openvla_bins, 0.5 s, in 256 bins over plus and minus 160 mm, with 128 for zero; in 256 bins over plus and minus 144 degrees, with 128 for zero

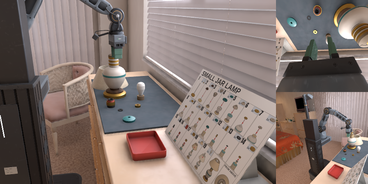R -104 -179 1218, 0 95 33, -37 -30 88, 31. Base. Camera 498, 0 -94 -33

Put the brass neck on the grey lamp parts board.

111 50 180 128 121 126 84 128 128 128
